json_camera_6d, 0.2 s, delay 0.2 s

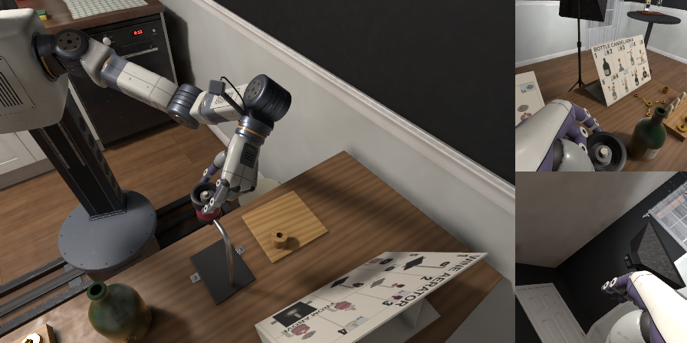R -502 -161 363, 100 2 -6, -7 38 -92, 96, tips 15 -12 123, 21 106 124, 4 106 125, -13 107 122, -28 104 102. L -102 46 585, -65 58 49, -17 -74 65, 38, tips 16 -10 124, 15 -82 126, 6 -45 62, -10 -43 56, -22 -42 51. Camera 780, 2 -67 -74
{"right": {"position": [-0.502, -0.161, 0.363], "rotation": [-0.001, -0.926, -0.378, -0.067, 0.378, -0.923], "gripper": 0.096, "thumb": [0.015, -0.012, 0.123], "index": [0.021, 0.106, 0.124], "middle": [0.004, 0.106, 0.125], "ring": [-0.013, 0.107, 0.122], "little": [-0.028, 0.104, 0.102]}, "left": {"position": [-0.102, 0.046, 0.585], "rotation": [-0.741, -0.342, -0.578, -0.168, -0.739, 0.652], "gripper": 0.038, "thumb": [0.016, -0.010, 0.124], "index": [0.015, -0.082, 0.126], "middle": [0.006, -0.045, 0.062], "ring": [-0.010, -0.043, 0.056], "little": [-0.022, -0.042, 0.051]}}

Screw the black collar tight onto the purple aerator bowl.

{"right": {"position": [-0.502, -0.162, 0.363], "rotation": [0.000, -0.926, -0.378, -0.070, 0.377, -0.923], "gripper": 0.096, "thumb": [0.015, -0.012, 0.123], "index": [0.021, 0.106, 0.124], "middle": [0.004, 0.106, 0.125], "ring": [-0.013, 0.107, 0.122], "little": [-0.028, 0.104, 0.102]}, "left": {"position": [-0.103, 0.044, 0.585], "rotation": [-0.657, 0.178, -0.733, -0.681, -0.557, 0.475], "gripper": 0.045, "thumb": [0.016, -0.006, 0.124], "index": [0.015, -0.087, 0.126], "middle": [0.006, -0.044, 0.071], "ring": [-0.010, -0.040, 0.063], "little": [-0.021, -0.039, 0.057]}}
